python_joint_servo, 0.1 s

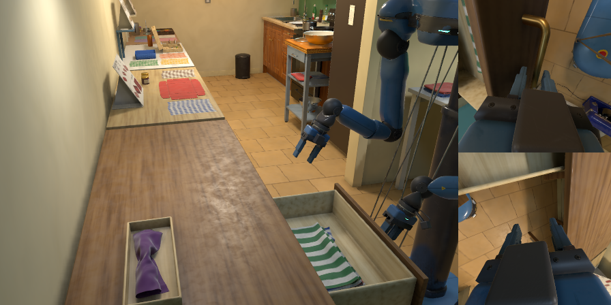R joints -6 -15 136 -3 -94 -84, 418 -191 871, 47 0 -88, 88 -1 47, 60. L joints -40 -43 120 -23 -55 -40, 253 163 700, 50 0 -87, -87 0 -50, 33. Torso joints 630. Base. Camera 973 1109 1540, -17 -89 -42, -98 20 -2
right.servo_j([-0.111, -0.256, 2.378, -0.056, -1.633, -1.471])
right.gripper.move(0.060)
left.servo_j([-0.700, -0.749, 2.086, -0.401, -0.959, -0.702])
left.gripper.move(0.033)
torso.move(0.630)
base.move(0.000, 0.000, 0.000)

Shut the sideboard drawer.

left.gripper.move(0.026)
